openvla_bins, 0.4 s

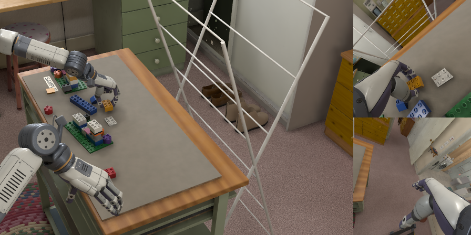R -198 201 1237, -4 79 61, 100 8 -5, 96, tips 15 -12 123, 21 106 124, 4 106 125, -13 107 122, -28 104 102. L -265 -55 1983, -3 79 61, -89 25 -37, 28, tips 14 -24 124, 24 -66 126, 6 -68 125, -10 -41 61, -22 -40 56. Base. Camera 1214, 4 -79 -61

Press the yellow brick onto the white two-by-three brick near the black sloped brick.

128 128 128 128 128 128 255 128 128 128 128 128 128 128 128 128 128 128 128 128 128 128 96 125 74 129 111 115 37 129 129 128 128 128 128 128 128 128 128 128 128 128 128 128 128 128 128
